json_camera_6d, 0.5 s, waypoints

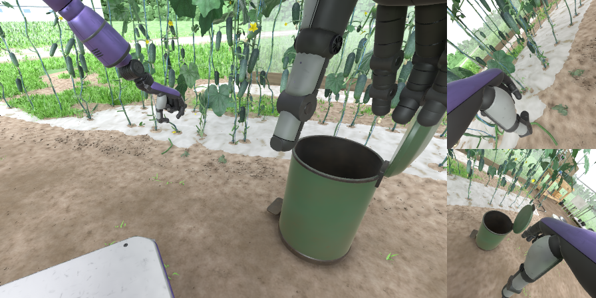R 157 -42 286, 0 86 51, 88 -24 41, 168, tips 26 -19 216, 37 182 218, 7 183 219, -22 184 213, -49 181 180. L -287 -163 1266, 3 84 54, -72 40 -57, 27, tips 28 -45 196, 29 -120 198, 11 -76 130, -17 -70 116, -37 -68 104. Camera 688, 0 -86 -51
{"right": {"position": [0.157, -0.042, 0.286], "rotation": [-0.479, -0.446, 0.756, 0.878, -0.239, 0.415], "gripper": 0.168, "thumb": [0.026, -0.019, 0.216], "index": [0.037, 0.182, 0.218], "middle": [0.007, 0.183, 0.219], "ring": [-0.022, 0.184, 0.213], "little": [-0.049, 0.181, 0.180]}, "left": {"position": [-0.287, -0.163, 1.266], "rotation": [0.697, 0.371, -0.614, -0.717, 0.396, -0.574], "gripper": 0.027, "thumb": [0.028, -0.045, 0.196], "index": [0.029, -0.120, 0.198], "middle": [0.011, -0.076, 0.130], "ring": [-0.017, -0.070, 0.116], "little": [-0.037, -0.068, 0.104]}}

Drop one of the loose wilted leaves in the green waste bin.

{"right": {"position": [0.157, -0.043, 0.286], "rotation": [-0.478, -0.446, 0.757, 0.878, -0.241, 0.413], "gripper": 0.168, "thumb": [0.026, -0.018, 0.216], "index": [0.037, 0.182, 0.218], "middle": [0.007, 0.183, 0.219], "ring": [-0.022, 0.184, 0.213], "little": [-0.049, 0.181, 0.180]}, "left": {"position": [-0.306, -0.180, 1.273], "rotation": [0.644, 0.397, -0.654, -0.764, 0.379, -0.522], "gripper": 0.027, "thumb": [0.029, -0.045, 0.197], "index": [0.029, -0.120, 0.198], "middle": [0.010, -0.076, 0.130], "ring": [-0.017, -0.071, 0.116], "little": [-0.036, -0.068, 0.104]}}
